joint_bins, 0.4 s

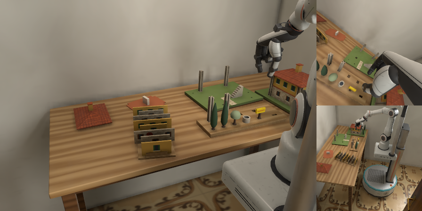R joints 38 -11 128 25 44 -73, 477 -198 242, 1 0 -100, 100 0 1, 21, tips 21 37 177, 21 96 178, 9 62 106, -14 57 94, -30 55 85. Torso joints 505. Base. Camera -329 565 621, 84 -30 -46, -35 -94 -3

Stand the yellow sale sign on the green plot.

128 129 130 130 126 126 39 128 128 128 128 128 128 128 128 128 128 128 128 128 128 128 100 128 128 128
